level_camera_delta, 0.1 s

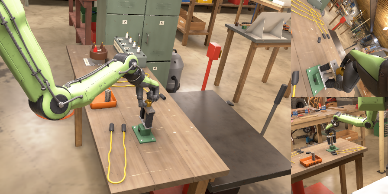R 81 563 902, 24 95 -19, 65 -1 76, 11, tips 17 29 106, 18 64 108, 6 45 65, -10 42 58. Base. Camera 705, 6 50 86, 99 -12 0

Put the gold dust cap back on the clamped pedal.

R498502499510522510489t501504498i501493497m500500498r500501498
